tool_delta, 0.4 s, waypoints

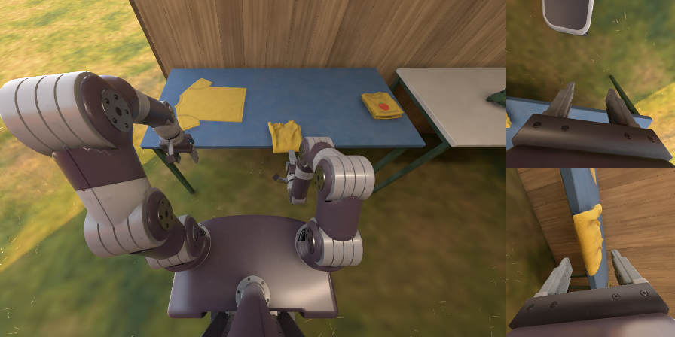R 189 724 476, 0 18 98, 0 -98 18, 74. L -256 549 359, 0 100 0, -100 0 0, 60. Base. Head 0 60. Camera 750, 0 87 50, 100 0 0

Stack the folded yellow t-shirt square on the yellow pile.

R497495575500499500500 L500500500 B500500500
